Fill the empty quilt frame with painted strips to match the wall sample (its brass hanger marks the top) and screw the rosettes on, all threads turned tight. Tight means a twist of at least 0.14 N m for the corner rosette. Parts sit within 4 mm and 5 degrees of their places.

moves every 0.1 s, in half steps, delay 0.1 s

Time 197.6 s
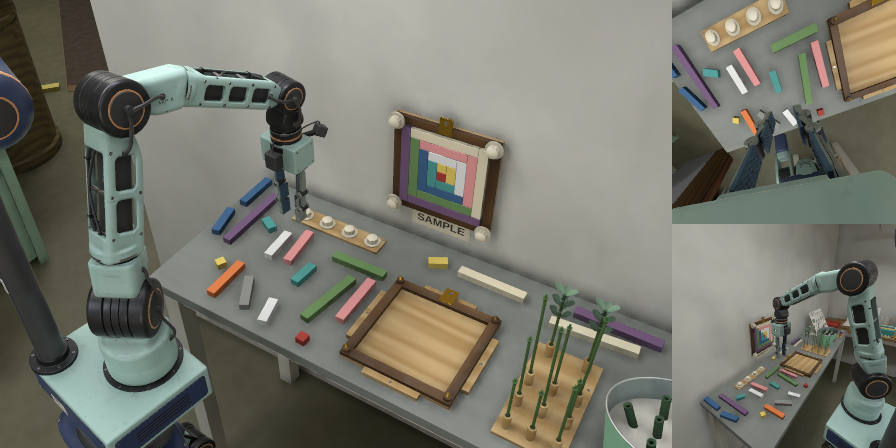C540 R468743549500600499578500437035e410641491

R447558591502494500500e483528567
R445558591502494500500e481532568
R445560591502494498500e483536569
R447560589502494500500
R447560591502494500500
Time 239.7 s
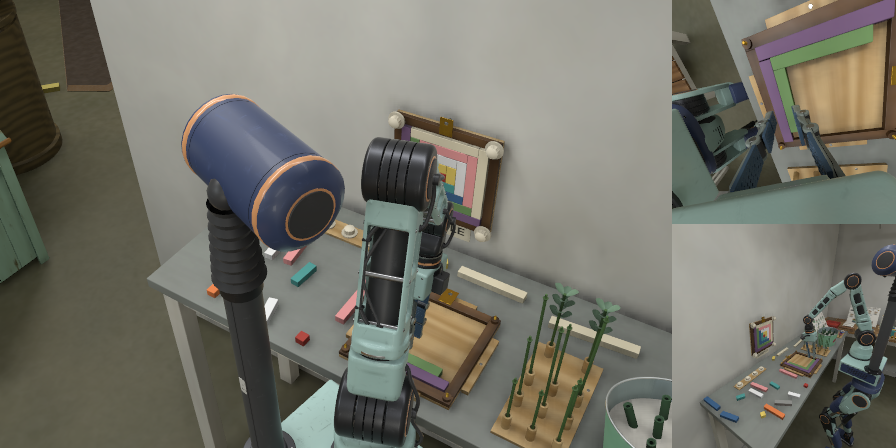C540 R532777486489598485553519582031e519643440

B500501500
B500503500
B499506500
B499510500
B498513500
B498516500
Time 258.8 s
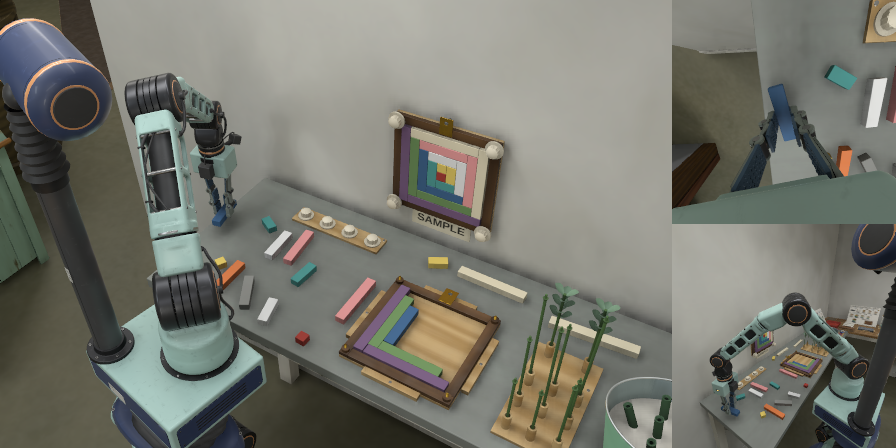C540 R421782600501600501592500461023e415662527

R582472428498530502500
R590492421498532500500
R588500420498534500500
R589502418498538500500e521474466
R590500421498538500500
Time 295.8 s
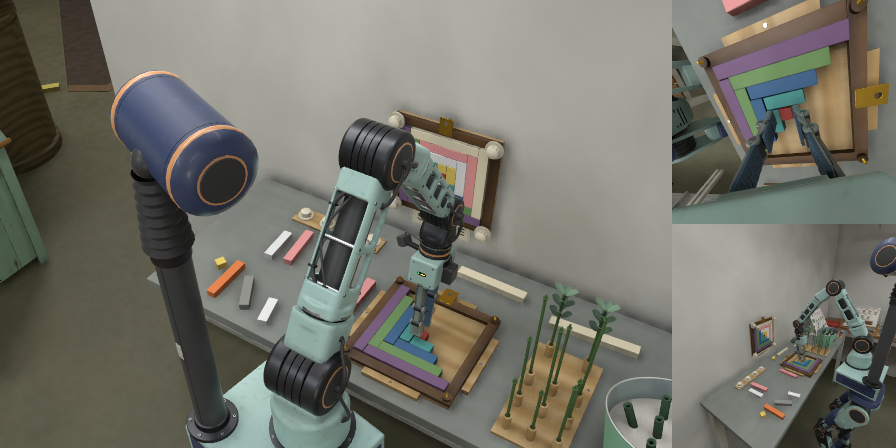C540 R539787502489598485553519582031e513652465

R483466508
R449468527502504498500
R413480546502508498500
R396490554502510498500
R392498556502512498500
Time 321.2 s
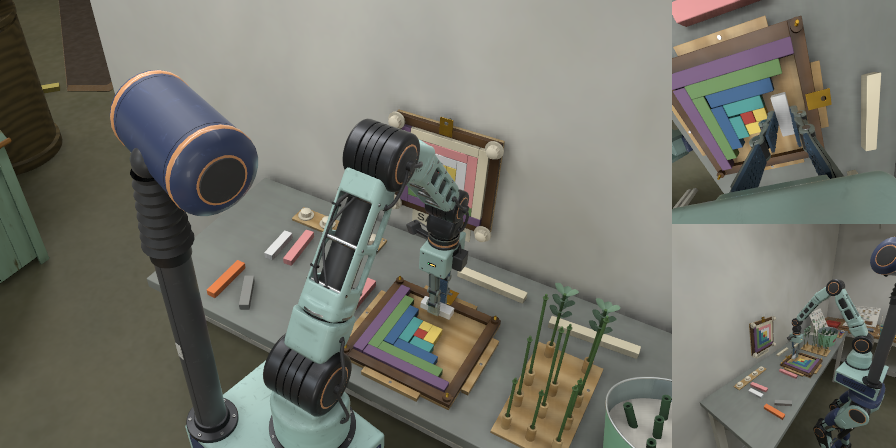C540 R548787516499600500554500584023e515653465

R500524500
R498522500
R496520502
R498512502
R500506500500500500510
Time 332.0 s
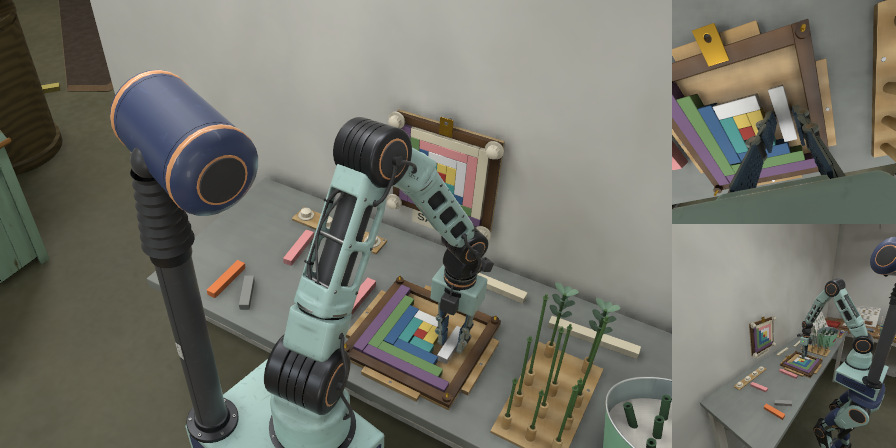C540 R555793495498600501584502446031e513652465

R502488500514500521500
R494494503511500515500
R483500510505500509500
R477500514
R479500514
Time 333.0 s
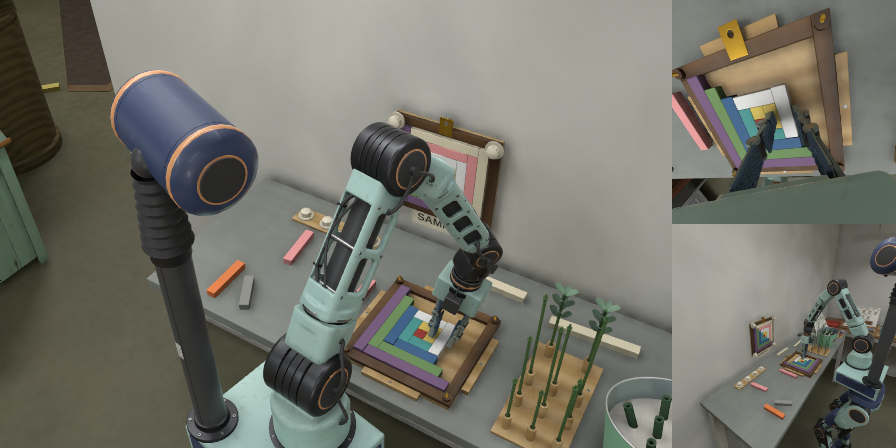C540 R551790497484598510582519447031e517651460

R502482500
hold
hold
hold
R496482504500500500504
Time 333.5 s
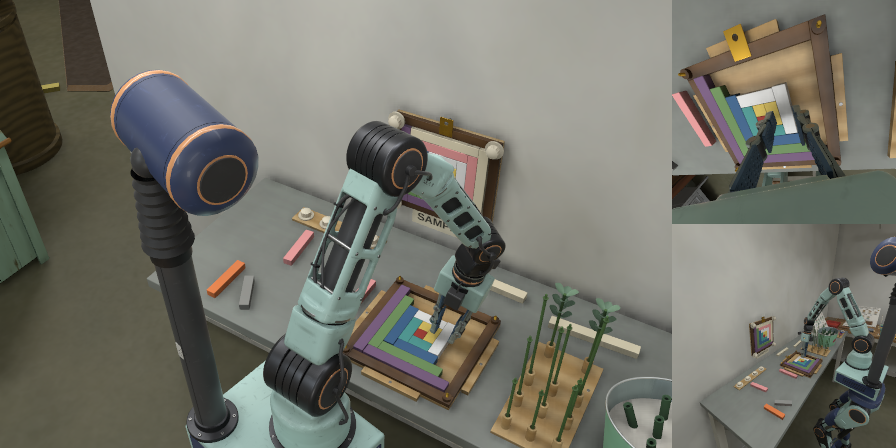C540 R551787497484598510582519447031e516650460

R487468511
R460468536500498498500
R433480564498498498500
R418490578496498496500
R415498582498498496500
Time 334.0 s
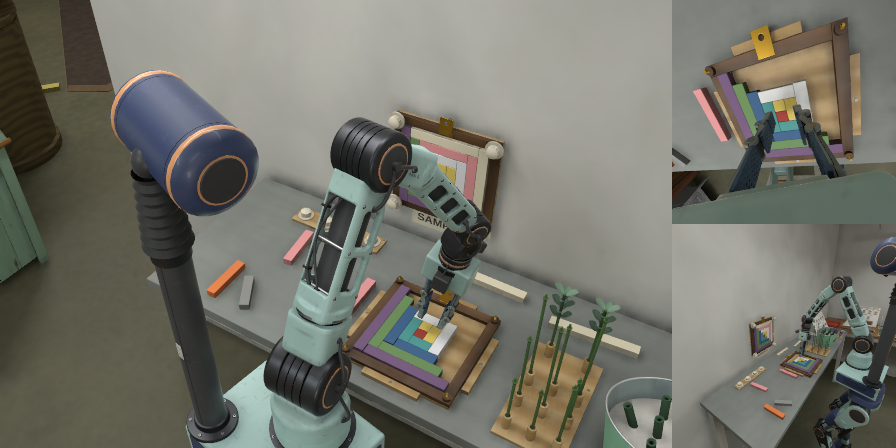C540 R540781507485599509583517447035e506647460

R416500580498496496500
R416500580498496496500e452510537
R416500580499496494500
R416500580499496494500
R418500580498496496500
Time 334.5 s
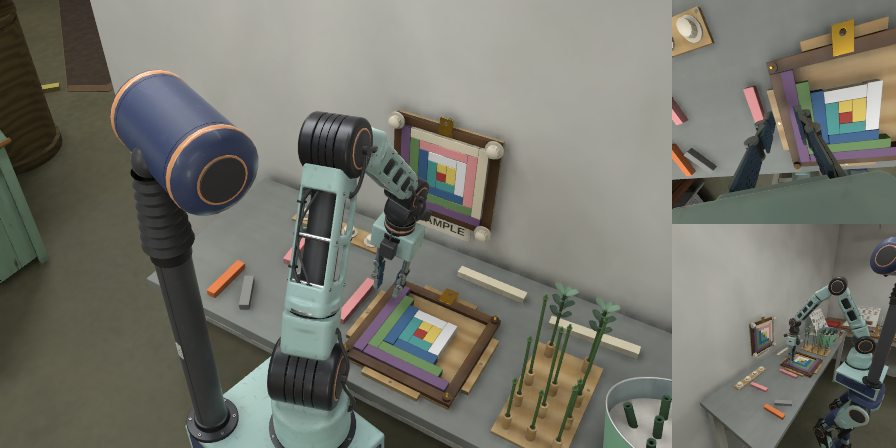C540 R517781529490599506586511450035e493650471

R415500582496496496500
R416500580497496494500
R416500580499498494500
R418500580500498496500
R417500582498496496500
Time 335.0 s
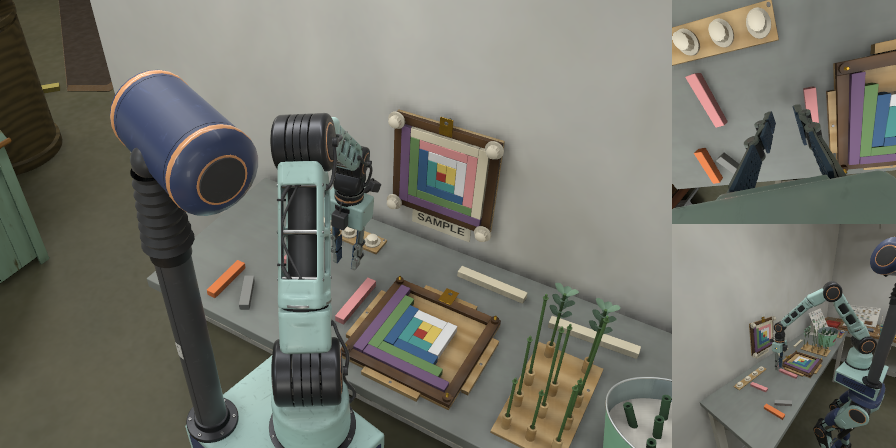C540 R494781552496600502588505452035e481659483

R416500580498496496500
R416504580500498496500
R424512573500498496500
R433522564500498496500
R458528542
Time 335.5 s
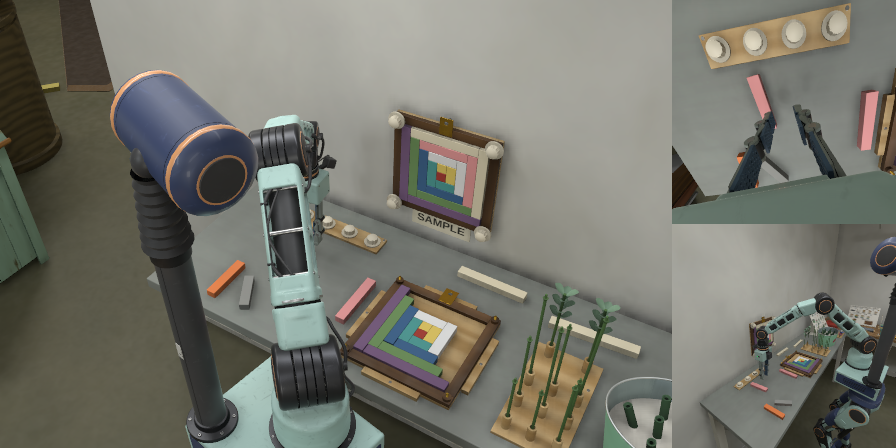C540 R472783573500600500589500455035e470674495

R482526518
R498516504
hold
hold
R500500500
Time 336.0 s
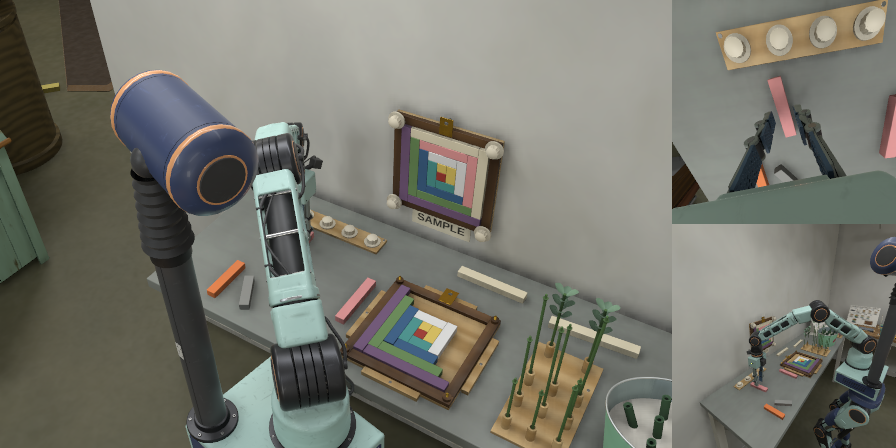C540 R468787577501600500589500455035e469678498

hold
hold
hold
R500514502500498500500e493510505
R502528502
R502532502
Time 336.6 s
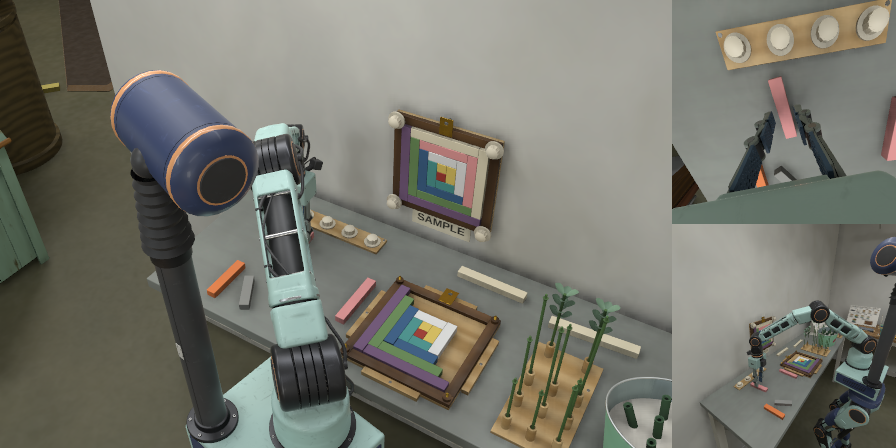C540 R468790577500600500590500456035e468679498

R502528502500500502500
R500520502
R500514500500500500479
R500506500
R500502500
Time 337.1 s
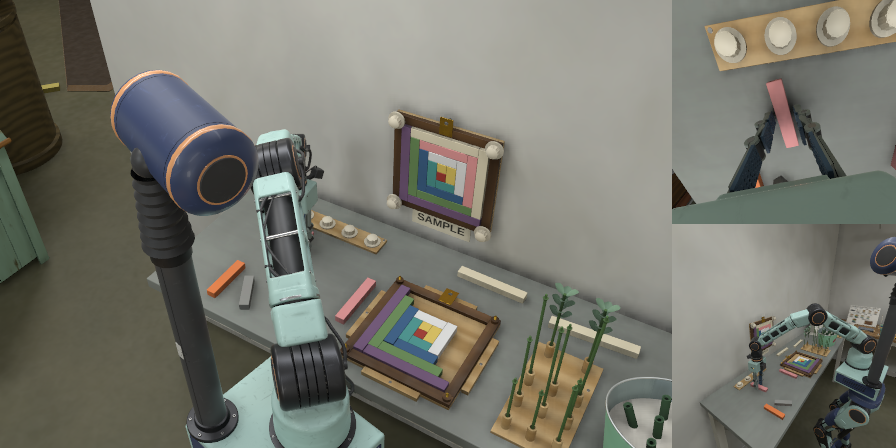C540 R468795577500600500590500456026e468682500

hold
hold
hold
R500496500
R500478500
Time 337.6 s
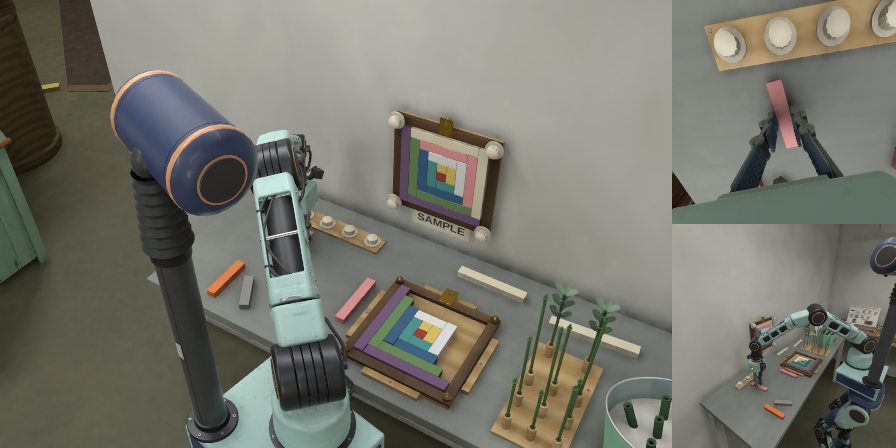C540 R468795577500600500590500456023e468682500

R504456496500498500500
R522432484500486500500
R547422469498472500500
R575442451498462500500
R595474437498456500500
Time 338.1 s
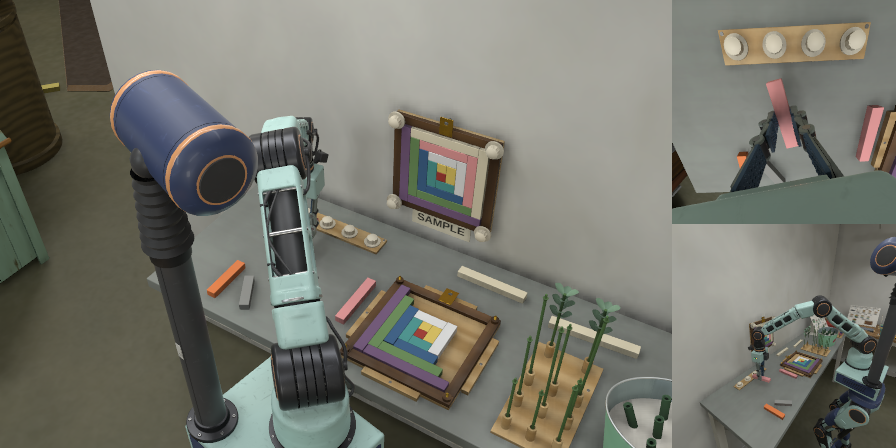C540 R478779571500600501596500473023e475669492

R601494432498452500500
R603498430498448500500
R603500432498446500500
R603500432498442500500e554470463
R603500432498442500500
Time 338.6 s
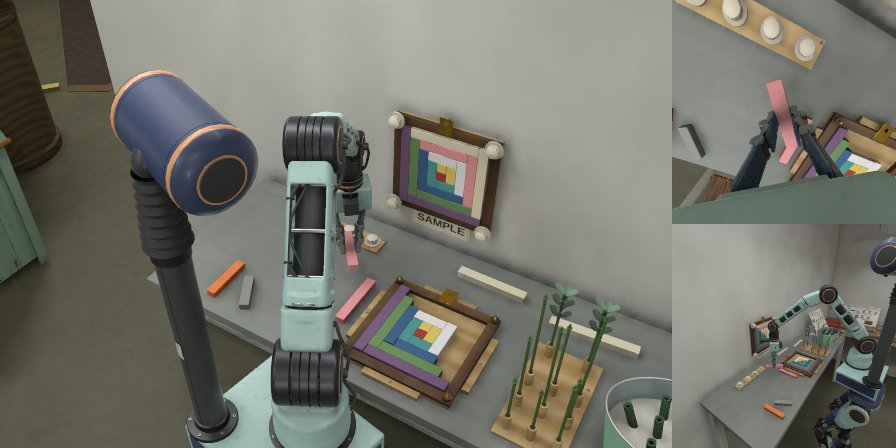C540 R506779552499600500597500523023e491658481

R603500432500442500500
R603500430500444500500
R603500430498446500500
R603500432498450500500
R601504434498454500500
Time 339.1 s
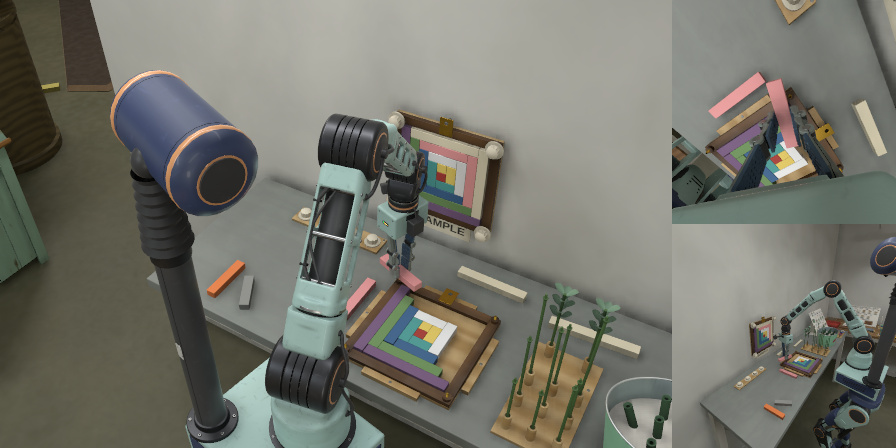C540 R535779533499600500573501568023e507653470

R595512439500460498500
R582520446500468498500
R550526467498480500500
R521528486498490500500
R506518497
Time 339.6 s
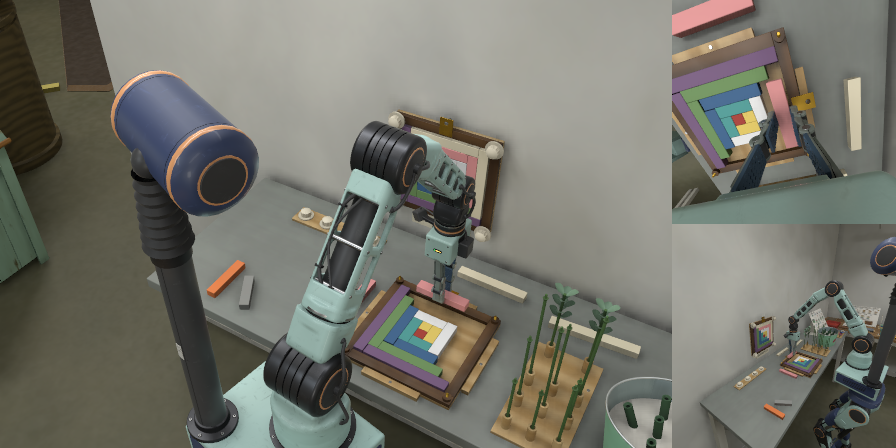C540 R552784521499600500554501584023e518655466

R500506500
hold
hold
R500500500
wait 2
R498508498502500500500
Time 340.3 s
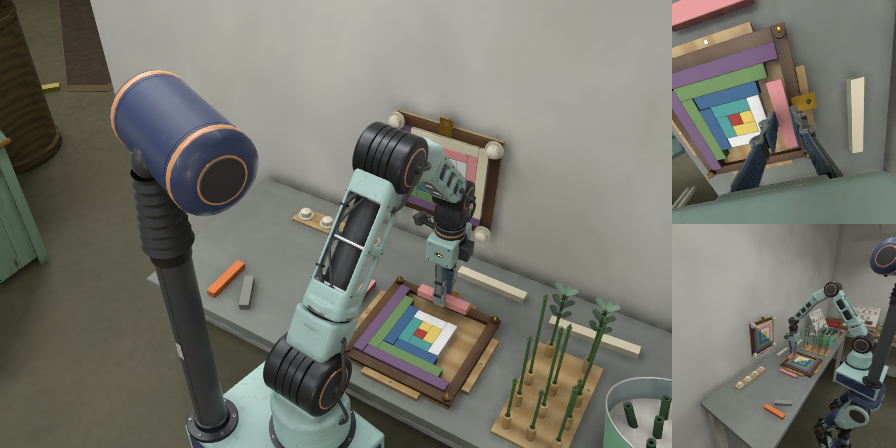C540 R552785521499600500554501584023e518655467

R496518496
R496524496
R498524500
R498518500
R498512502
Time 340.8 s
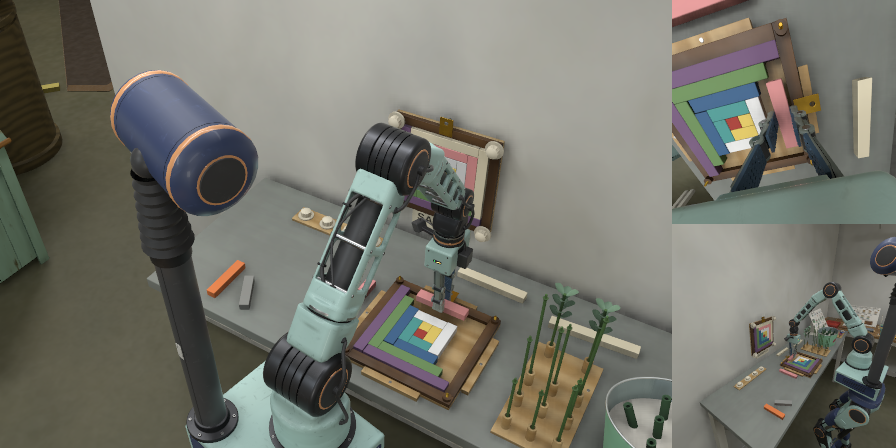C540 R552790520499600500554500584023e519657468

hold
R500504502500500500510
R500502500500500500508
hold
hold
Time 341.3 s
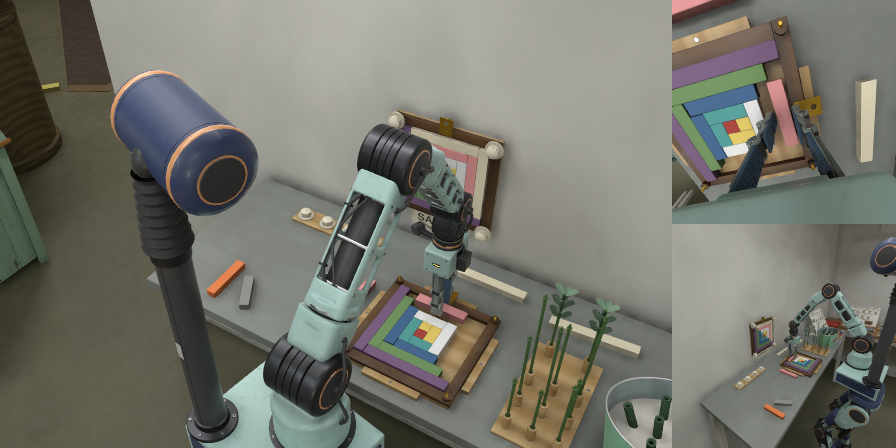C540 R551792521499600500554500584031e519657469

hold
R502498500491500505500
R502494500483500510500
R500496500485500509500
R495500493489500505500
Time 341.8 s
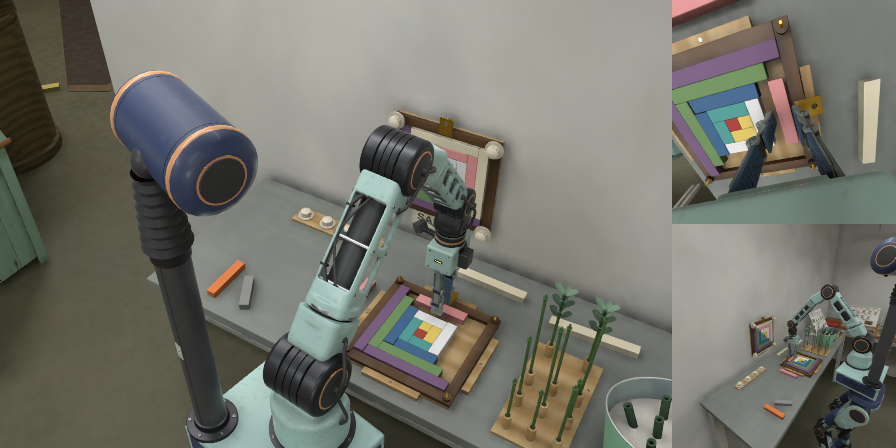C540 R552791521495600493554509584031e521660472

R488500483494500503500e494498503
R484500476e488490495
R486500479
R489500487
R496500498
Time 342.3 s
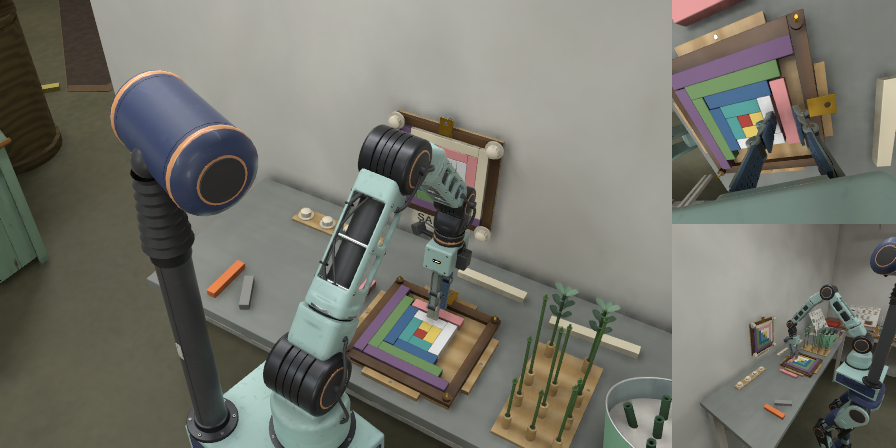C540 R548791516493599489553513584031e519659471

R502496504
R503488506
R502482504
R502486502
hold
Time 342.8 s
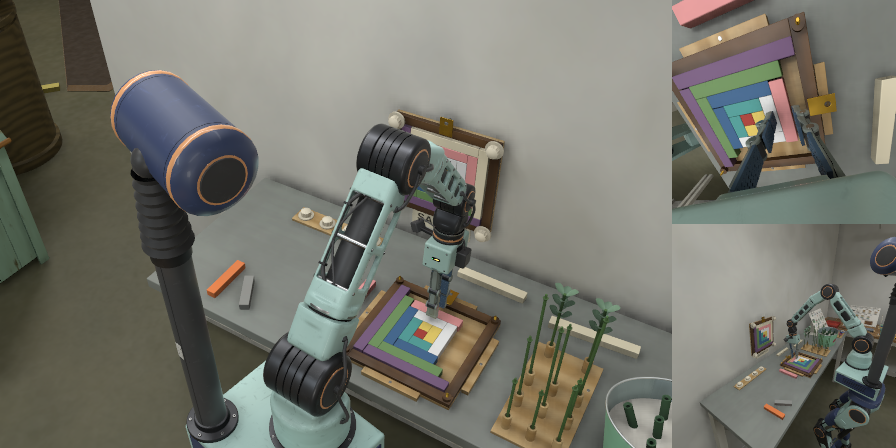C540 R548788517493599489553513584031e519658470

hold
hold
R494480501500500500504
R481462504502506500500
R450466513502534498500
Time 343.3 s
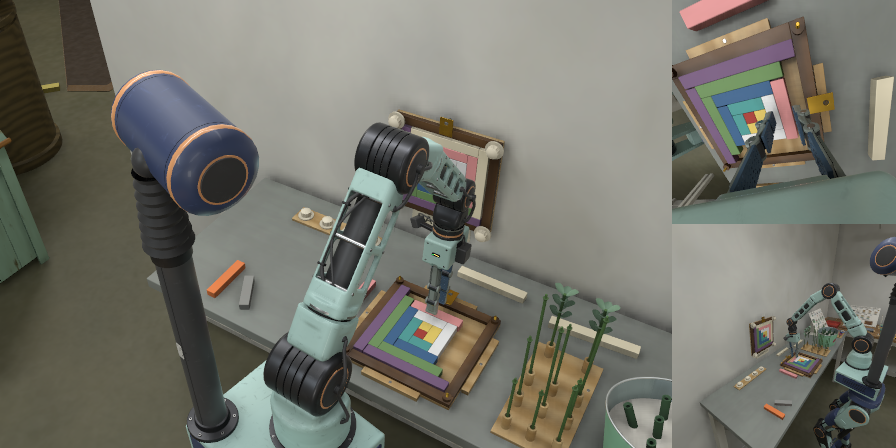C540 R547784517492599490555513583035e517656468

R421478522504562496500
R415490526505576494500
R423496522505582494500
R428500521502584496500
R430500519502584496500
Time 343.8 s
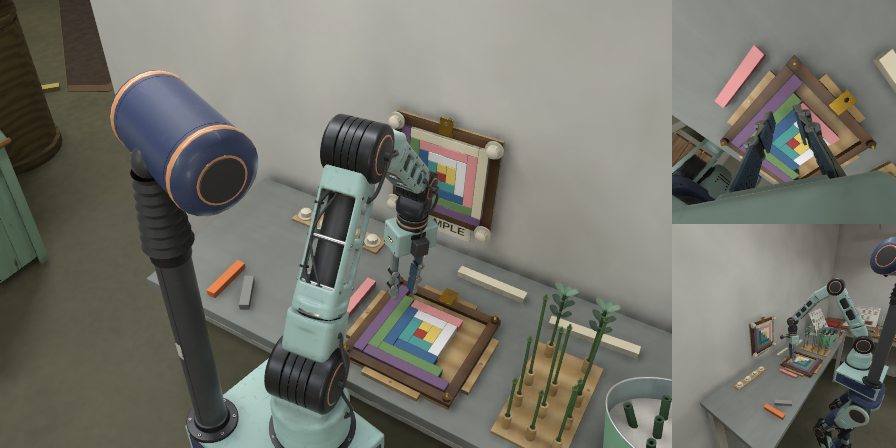C540 R526781524493600499596507528035e503650467

R430500521501584494500
R428504521499584494500
R427512523499578494500e436504518
R432518519498570496500e438510522
R452524513498546498500e462512522
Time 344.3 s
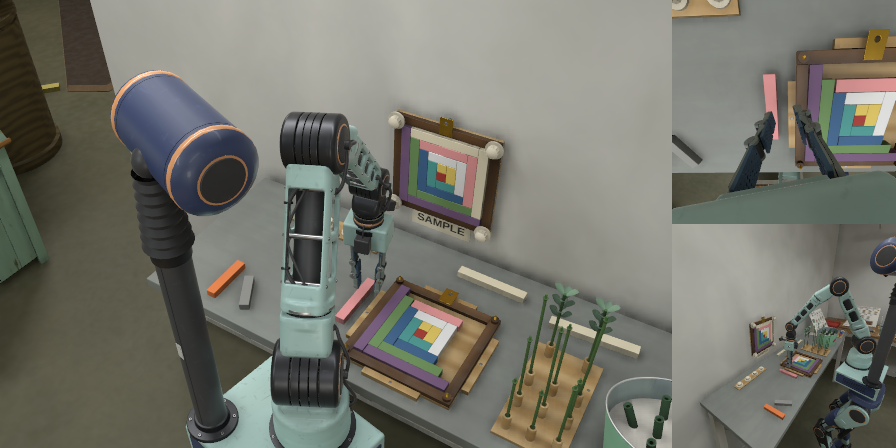C540 R507783529499600501590501456035e486650471

R477526508500522498500
R494520501500508500500
hold
hold
hold
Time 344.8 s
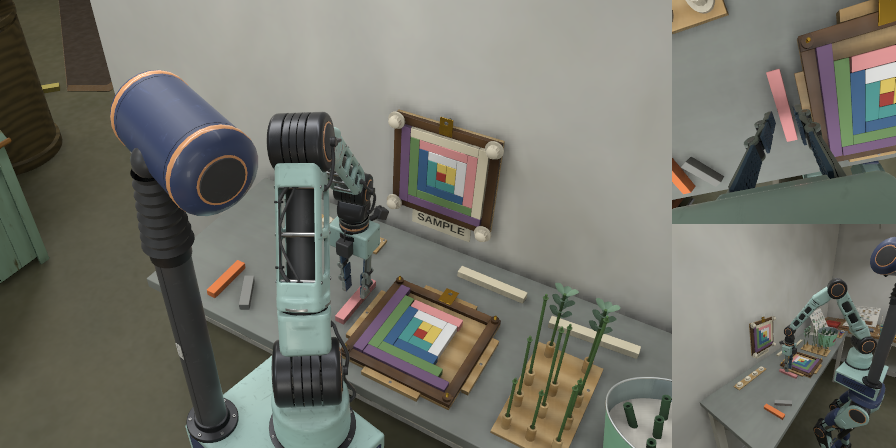C540 R504787530500600500584500446035e484652474

hold
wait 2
R500514502
R500528502
R500532502500502500500
R500528500
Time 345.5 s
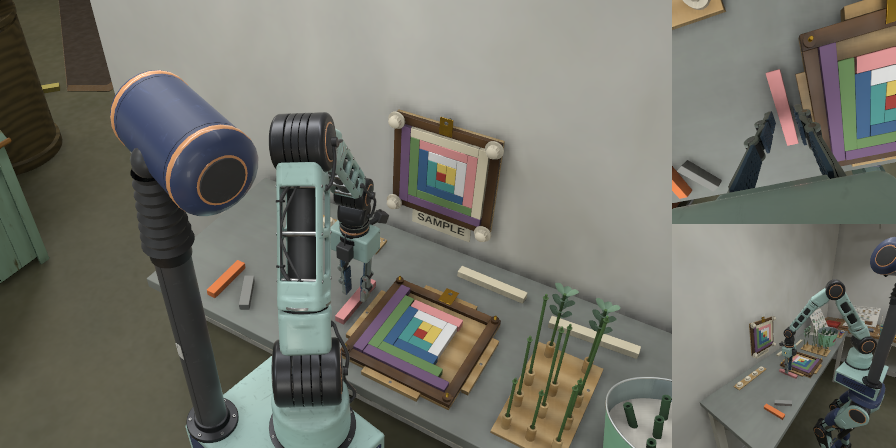C540 R504792531500600500584500446035e485654477

R500520500
R500512500500500500479
hold
R500502500
hold
